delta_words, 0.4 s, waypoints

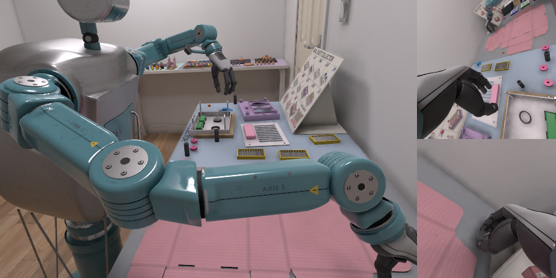R 269 398 303, 0 100 0, 94 0 -33, 21, tips 15 27 124, 23 63 125, 6 63 125. L 39 251 1053, 0 100 -1, -62 1 78, 36, tips 15 -21 124, 24 -73 125, 6 -72 125. Base. Camera 418, -2 39 92, 100 6 0

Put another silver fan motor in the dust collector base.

R left 15 up 49 away 27 ccw 4 close 15t501512497i499494498m500492497 L right 0 close 1t500500500i500500500m500500500 B500500500
